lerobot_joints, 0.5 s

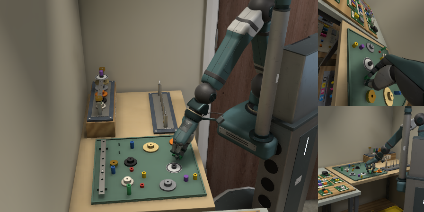R joints -87 9 132 1 -15, 80 456 822, 16 2 -99, -15 99 0, 1, tips 15 36 125, 16 60 126, 6 44 70. Torso joints 470. Base. Camera -689 1231 1641, 65 -57 -49, -66 -75 0
{"j1.pos": -86.8, "j2.pos": 9.0, "j3.pos": 132.2, "j4.pos": 0.9, "j5.pos": -15.1, "grip.pos": 1, "thumb_x.pos": 15.0, "thumb_y.pos": 36.4, "thumb_z.pos": 124.7, "index_x.pos": 15.5, "index_y.pos": 59.9, "index_z.pos": 125.5, "middle_x.pos": 6.3, "middle_y.pos": 43.9, "middle_z.pos": 69.6, "t1.pos": 470.1, "forward.pos": 0.0, "left.pos": 0.0, "turn_left.pos": 0.0}

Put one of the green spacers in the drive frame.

{"j1.pos": -86.8, "j2.pos": 7.6, "j3.pos": 131.6, "j4.pos": 2.9, "j5.pos": -15.1, "grip.pos": 0, "thumb_x.pos": 15.8, "thumb_y.pos": 43.6, "thumb_z.pos": 122.8, "index_x.pos": 16.5, "index_y.pos": 53.7, "index_z.pos": 123.8, "middle_x.pos": 6.4, "middle_y.pos": 44.0, "middle_z.pos": 65.3, "t1.pos": 470.1, "forward.pos": 0.0, "left.pos": 0.0, "turn_left.pos": 0.0}
